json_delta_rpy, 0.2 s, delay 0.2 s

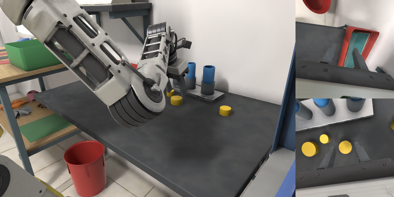R 457 -360 48, 35 -13 -93, -33 -95 1, 51. L 549 110 105, 44 -15 -88, 83 -29 47, 45. Base. Camera -212 -583 335, 82 41 -41, 43 -90 -4

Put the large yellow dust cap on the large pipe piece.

{"right": {"position": {"x": -0.1, "y": 0.1, "z": -5.2}}}
